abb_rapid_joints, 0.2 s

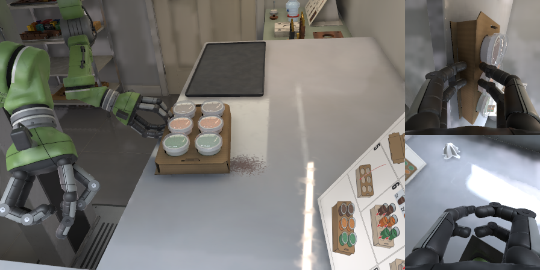R joints 36 -31 50 94 138 85 -92, 410 -529 181, 35 -61 -71, -87 -50 0, 0, tips 0 0 147, 18 11 108, -18 11 108, -18 -11 108. L joints -65 -20 20 84 96 83 62, 411 -35 40, 86 8 -50, 50 5 86, 21, tips 18 19 147, 18 -19 147, -18 -19 146, -18 19 147. Torso joints 826. Base. Camera 702 -804 545, -19 80 -56, 98 17 -9
T_ROB_R: MoveAbsJ [36.3,-30.6,50.0,94.2,138.0,85.3,-92.0], vmax, fine, tool0;
T_ROB_R: g_MoveTo 0.0;
T_ROB_R: Set_thumb [0.4,0.0,146.5];
T_ROB_R: Set_index [18.4,11.2,108.4];
T_ROB_R: Set_middle [-18.4,11.2,108.2];
T_ROB_R: Set_ring [-18.4,-11.3,108.3];
T_ROB_L: MoveAbsJ [-65.5,-20.2,19.8,84.3,96.1,83.1,61.6], vmax, fine, tool0;
T_ROB_L: g_MoveTo 21.5;
T_ROB_L: Set_thumb [18.3,18.9,146.7];
T_ROB_L: Set_index [18.4,-18.6,147.1];
T_ROB_L: Set_middle [-18.4,-18.7,146.5];
T_ROB_L: Set_ring [-18.4,18.7,146.6];
Set_torso [825.6];
Set_base [0.0,0.0,0.0];

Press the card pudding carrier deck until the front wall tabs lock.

T_ROB_R: Set_thumb [0.5,-0.1,146.6];
T_ROB_R: Set_index [18.4,11.4,108.6];
T_ROB_R: Set_middle [-18.4,11.3,108.4];
T_ROB_R: Set_ring [-18.4,-11.4,108.2];
T_ROB_L: MoveAbsJ [-65.4,-19.9,19.4,83.8,96.1,82.7,62.3], vmax, fine, tool0;
T_ROB_L: g_MoveTo 20.8;
T_ROB_L: Set_thumb [18.3,18.8,146.7];
T_ROB_L: Set_index [18.4,-18.4,146.8];
T_ROB_L: Set_middle [-18.4,-18.1,146.5];
